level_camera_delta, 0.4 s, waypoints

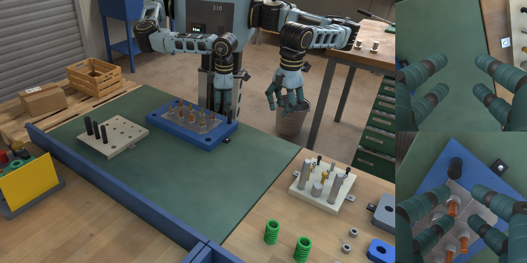R 90 582 993, 0 100 -1, 1 -1 -100, 19, tips 19 -18 131, 19 18 131, -19 15 131, -19 -15 131. L 263 503 849, 0 100 0, 59 0 -81, 27, tips 18 21 131, 19 -22 131, -19 -21 131, -19 21 131. Base. Camera 1570, 0 57 82, 100 -1 0

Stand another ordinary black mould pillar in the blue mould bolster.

R332500458501483500499t500500500i500500500m500502500r500497500 L499500500500500500501t500500500i500500500m500500500r500500500 B500500500
